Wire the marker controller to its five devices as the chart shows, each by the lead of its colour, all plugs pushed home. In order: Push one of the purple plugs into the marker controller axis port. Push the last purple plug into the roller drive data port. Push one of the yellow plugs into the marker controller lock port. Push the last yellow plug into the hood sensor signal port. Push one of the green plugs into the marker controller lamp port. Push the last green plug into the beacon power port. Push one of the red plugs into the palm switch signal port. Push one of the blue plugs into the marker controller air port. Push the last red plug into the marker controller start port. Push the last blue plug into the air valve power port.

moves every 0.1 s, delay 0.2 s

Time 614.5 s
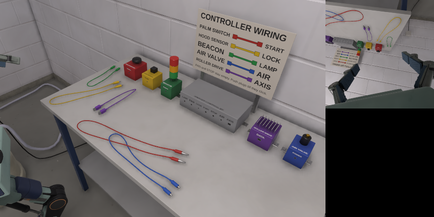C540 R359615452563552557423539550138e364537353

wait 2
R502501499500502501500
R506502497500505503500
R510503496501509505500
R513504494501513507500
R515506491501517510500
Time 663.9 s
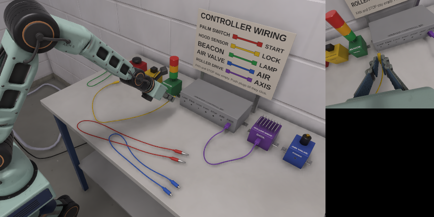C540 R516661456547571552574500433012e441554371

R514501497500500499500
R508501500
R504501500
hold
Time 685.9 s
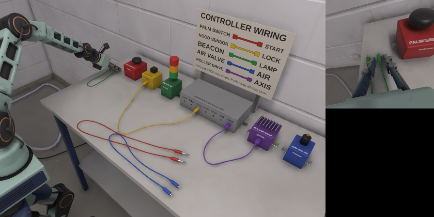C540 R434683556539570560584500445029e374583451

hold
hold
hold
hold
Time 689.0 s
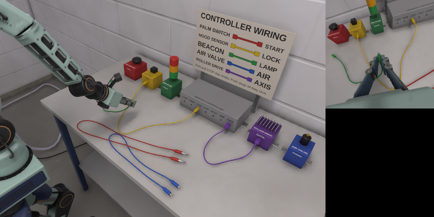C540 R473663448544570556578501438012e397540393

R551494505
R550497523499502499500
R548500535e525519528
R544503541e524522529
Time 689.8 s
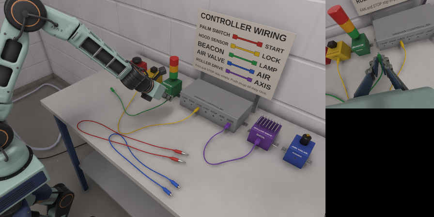C540 R512662464545571554576500435012e418554407

R504500507
hold
hold
hold
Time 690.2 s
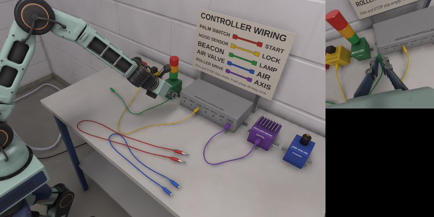C540 R514663467546570554576500435012e419556409

hold
R501500500
hold
R500500500
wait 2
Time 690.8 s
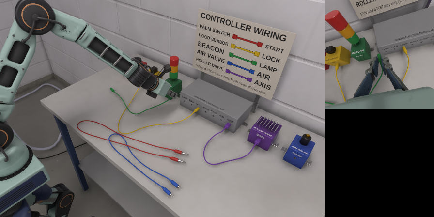C540 R514663467546570554576500435012e419556409

hold
R507510497
R514519495
R516521494
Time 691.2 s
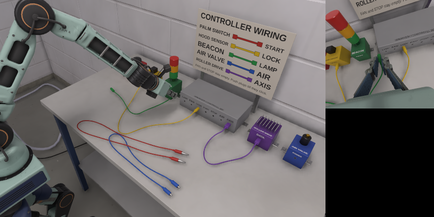C540 R515664467546570554576500435012e421557410

R513516495
R509511496
R506508498
R505505502
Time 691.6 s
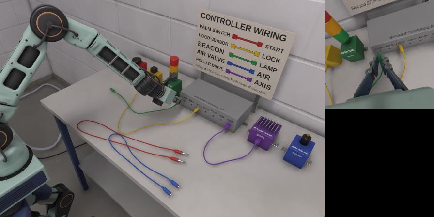C540 R521672465546570554576500435012e427562412

R506504505
R506503505
R505502505
R504501505
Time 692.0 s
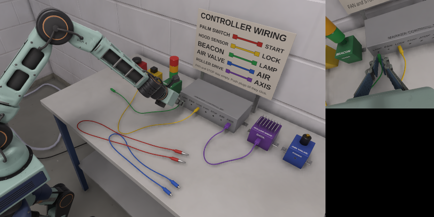C540 R524673466546570554576500435012e429565413

R505500505
R506499506
R507499508
R508499509
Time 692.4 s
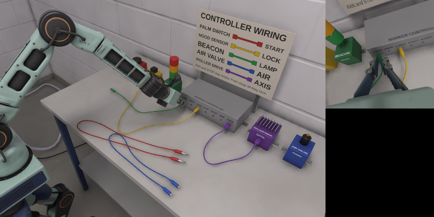C540 R525674467545571554576500435012e430566413

R509499510
hold
R506498507
R503498502
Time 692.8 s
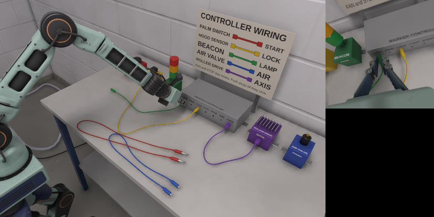C540 R526674469545572554576500435012e431567414

R499498499
R499498498
hold
hold
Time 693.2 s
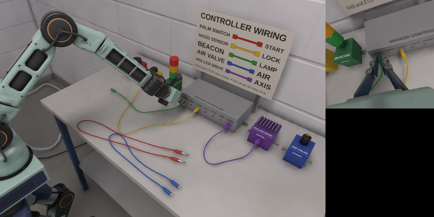C540 R526674469546570554576500435012e430566414

R499498498500501500517
hold
hold
hold
R500501500
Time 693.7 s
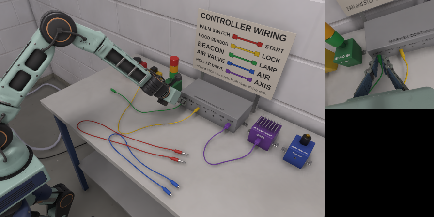C540 R525673468547570554576500435026e430566413

hold
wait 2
R498496497
R494490494500499500500
R486482492500495500500
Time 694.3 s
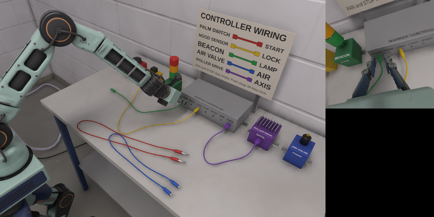C540 R525673468546570554576500435029e430565413

R477477493500490500500
R467476498499483501500
R459479505499477501500
R455485511499473501500
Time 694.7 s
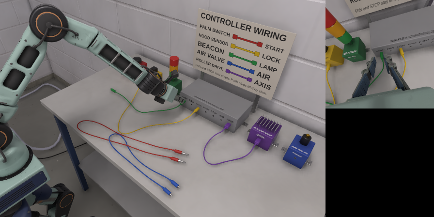C540 R518665465541570559582500443029e424558407

R454490516499472501500
R455493520499471501500
R456496522499471501500
R456500524499471501500
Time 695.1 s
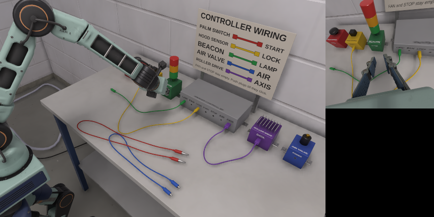C540 R498659470515571568598499479029e421555405

R456502525500472501500
R456504527500472501500
R454505529499472500500
R452507531499473500500
